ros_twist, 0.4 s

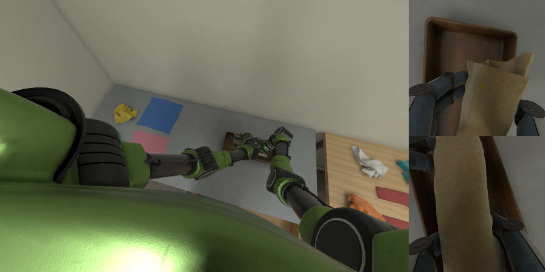R 527 -188 864, 22 39 -90, 97 -19 16, 0, tips 0 -15 142, 12 -3 144, -12 -3 144. L 523 -84 874, 19 27 -94, 98 3 21, 21, tips 0 18 146, 12 -19 147, -12 -21 148. Base. Head 18 66. Camera 92 16 1819, 39 13 -91, 30 -95 0

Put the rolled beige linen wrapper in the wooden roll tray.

right_twist: {linear: {x: 0.000, y: 0.000, z: -0.019}, angular: {x: 0.00, y: 0.00, z: 0.00}}
right_gripper: {position: 0.000}
right_thumb: {thumb_x: 0.000, thumb_y: 0.000, thumb_z: 0.000}
right_index: {index_x: 0.000, index_y: 0.000, index_z: 0.000}
right_middle: {middle_x: 0.000, middle_y: 0.000, middle_z: 0.000}
left_twist: {linear: {x: -0.001, y: 0.002, z: -0.020}, angular: {x: 0.00, y: 0.00, z: 0.00}}
left_gripper: {position: 0.006}
left_thumb: {thumb_x: 0.000, thumb_y: 0.000, thumb_z: 0.000}
left_index: {index_x: 0.000, index_y: 0.000, index_z: 0.000}
left_middle: {middle_x: 0.000, middle_y: 0.000, middle_z: 0.000}
cmd_vel: {linear: {x: 0.000, y: 0.000}, angular: {z: 0.000}}
head: {pan: 0.00, tilt: 0.00}
